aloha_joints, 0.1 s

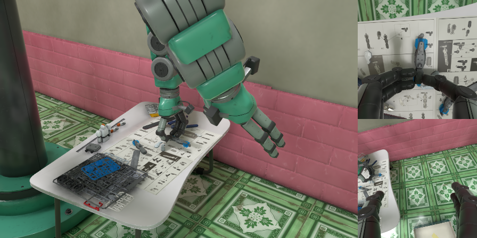R joints 22 31 5 12 49 19 -29, 739 -352 533, 27 58 -77, 83 -54 -11, 126, tips 0 -75 146, 12 74 147, -12 74 147. L joints -26 35 2 16 6 2 76, 548 -1 296, 6 -2 -100, -50 -86 -1, 10, tips 0 16 129, 12 -11 131, -12 -11 131. Camera 705 -923 835, -13 88 -45, 99 15 0
[-0.449, 0.608, 0.027, 0.285, 0.112, 0.040, 1.329, 0.08, 0.000, 0.016, 0.129, 0.012, -0.011, 0.131, -0.012, -0.011, 0.131, 0.384, 0.534, 0.080, 0.203, 0.847, 0.338, -0.501, 1.00, 0.000, -0.075, 0.146, 0.012, 0.074, 0.147, -0.012, 0.074, 0.147]

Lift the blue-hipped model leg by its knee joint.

[-0.453, 0.597, 0.031, 0.294, 0.111, 0.041, 1.326, 0.00, 0.000, 0.011, 0.128, 0.012, -0.007, 0.129, -0.012, -0.006, 0.128, 0.384, 0.534, 0.080, 0.203, 0.847, 0.338, -0.501, 1.00, 0.000, -0.075, 0.146, 0.012, 0.074, 0.147, -0.012, 0.074, 0.147]
